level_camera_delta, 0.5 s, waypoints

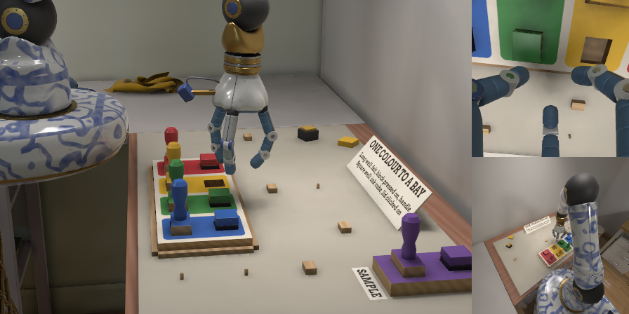R -1 410 1152, -6 100 -3, 28 4 96, 49, tips 0 -33 147, 28 16 147, -28 16 147. Base. Camera 507, 0 33 94, 100 0 0

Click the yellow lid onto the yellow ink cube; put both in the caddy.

R616497658504460497503t500499500i502501500m498501500 B500500500
